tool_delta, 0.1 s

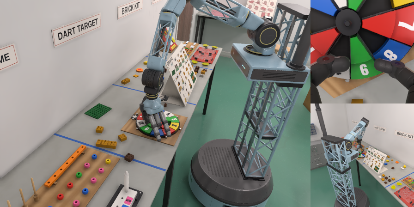R 25 796 1058, 2 100 3, 54 2 -84, 40, tips 0 -33 158, 30 124 158, 0 30 160, -30 125 157. Base. Camera 826, 3 53 85, 100 -6 0

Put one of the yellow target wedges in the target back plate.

R501497475500500500507t500496500i500501499m500503500r500500500
